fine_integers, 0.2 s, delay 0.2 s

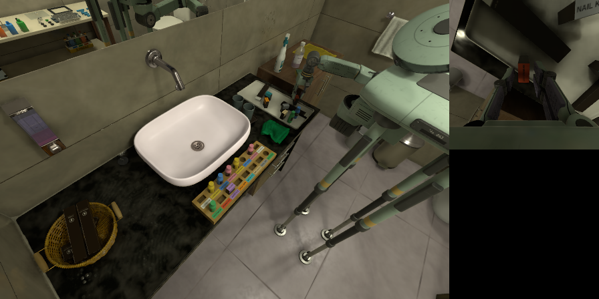R 605 -182 70, 0 0 -100, 65 76 0, 36. Base. Camera 38 905 864, 46 -42 -78, -60 -80 7
60534,-18227,6953,-10918,-29446,31,3649,0,0,0

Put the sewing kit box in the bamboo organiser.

60561,-18260,5346,-10933,-29459,17,3649,-1,15,1
